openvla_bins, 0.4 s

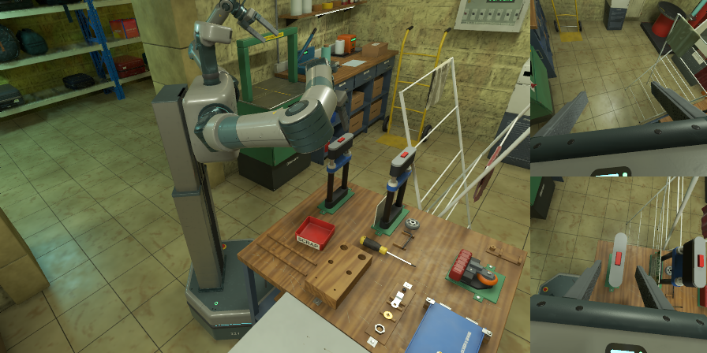R 268 -196 1148, 39 50 77, 73 33 -59, 69. L 22 -723 1579, 77 42 48, 46 14 -87, 128. Base. Camera 1709, -7 -83 -56

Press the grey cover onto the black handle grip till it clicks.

101 138 100 128 128 128 137 128 128 127 128 128 128 255 128 128 128
